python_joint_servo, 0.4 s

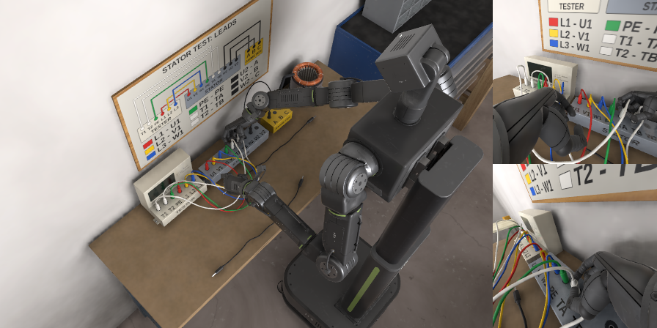R joints 50 -8 -59 27 96 -42 -11, 543 147 910, -44 59 -67, 86 49 -13, 1, tips 12 29 89, 16 48 93, 6 38 53, -8 36 47, -19 36 43. L joints -24 12 7 122 18 -43 55, 429 244 958, 46 -55 -70, -77 -64 0, 8, tips 15 -24 91, 15 -54 91, 6 -37 62, -8 -34 55, -18 -33 50. Torso joints 879. Base. Camera -181 824 2383, 37 -38 -85, -72 -70 1
right.servo_j([0.871, -0.144, -1.030, 0.469, 1.678, -0.739, -0.196])
right.gripper.move(0.001)
right.move_thumb(0.012, 0.029, 0.089)
right.move_index(0.016, 0.048, 0.093)
right.move_middle(0.006, 0.038, 0.053)
right.move_ring(-0.008, 0.036, 0.047)
right.move_little(-0.019, 0.036, 0.043)
left.servo_j([-0.415, 0.215, 0.129, 2.133, 0.317, -0.750, 0.963])
left.gripper.move(0.008)
left.move_thumb(0.015, -0.024, 0.091)
left.move_index(0.015, -0.054, 0.091)
left.move_middle(0.006, -0.037, 0.062)
left.move_ring(-0.008, -0.034, 0.055)
left.move_little(-0.018, -0.033, 0.050)
torso.move(0.879)
base.move(0.000, 0.000, 0.000)

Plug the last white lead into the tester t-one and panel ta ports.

right.servo_j([0.873, -0.145, -1.031, 0.465, 1.674, -0.741, -0.192])
right.gripper.move(0.000)
right.move_thumb(0.017, 0.047, 0.079)
right.move_index(0.020, 0.030, 0.079)
right.move_middle(0.006, 0.038, 0.054)
right.move_ring(-0.009, 0.036, 0.047)
right.move_little(-0.018, 0.036, 0.043)
left.servo_j([-0.416, 0.226, 0.120, 2.144, 0.300, -0.750, 0.945])
left.move_little(-0.017, -0.033, 0.050)
